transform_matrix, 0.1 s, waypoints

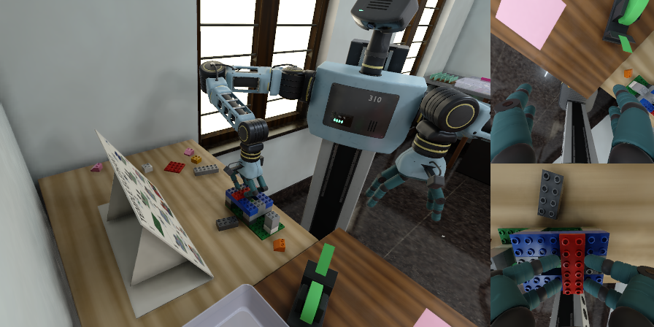R 357 -253 66, 0 -1 -100, -44 -90 1, 28, tips 19 -22 109, 19 22 109, -19 22 109, -19 -22 109. L 431 150 252, -1 0 -100, 19 -98 0, 112, tips 19 66 131, 19 -66 131, -19 -66 131, -19 66 131. Base. Camera 1022 13 624, -78 -33 -53, -43 90 8
right matrix: 0.898 -0.441 0.002 0.357 -0.441 -0.898 -0.010 -0.253 0.007 0.008 -1.000 0.066; gripper: 0.028; thumb: 0.019 -0.022 0.109; index: 0.019 0.022 0.109; middle: -0.019 0.022 0.109; ring: -0.019 -0.022 0.109
left matrix: 0.982 0.191 -0.006 0.431 0.191 -0.982 0.001 0.150 -0.005 -0.002 -1.000 0.252; gripper: 0.112; thumb: 0.019 0.066 0.131; index: 0.019 -0.066 0.131; middle: -0.019 -0.066 0.131; ring: -0.019 0.066 0.131
base: 0.000 0.000 0.000

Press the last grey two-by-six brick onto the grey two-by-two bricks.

right matrix: 0.901 -0.433 -0.003 0.357 -0.433 -0.901 -0.011 -0.252 0.003 0.011 -1.000 0.084; gripper: 0.029; index: 0.019 0.022 0.108; middle: -0.019 0.022 0.108; ring: -0.019 -0.021 0.108
